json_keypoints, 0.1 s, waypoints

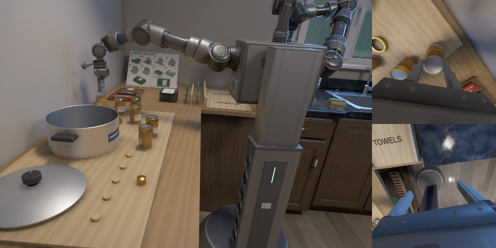R 353 -159 335, 0 0 -100, 0 -100 0, 110. L 276 866 139, 0 -1 -100, 88 47 0, 51. Base. Camera -1102 469 508, 93 -6 -37, -4 -100 7
{"right": {"points": [352.6, -159.6, 454.8, 352.8, -94.4, 334.9, 352.7, -224.4, 334.7]}, "left": {"points": [275.9, 866.5, 258.9, 306.9, 882.5, 138.8, 244.6, 849.2, 139.0]}, "base": [0.0, 0.0, 0.000]}

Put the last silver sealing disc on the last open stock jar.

{"right": {"points": [352.5, -160.5, 455.2, 352.7, -95.3, 335.3, 352.6, -225.3, 335.1]}, "left": {"points": [272.8, 872.4, 240.7, 299.2, 886.3, 120.7, 246.6, 858.1, 120.7]}, "base": [0.7, 0.0, 0.001]}
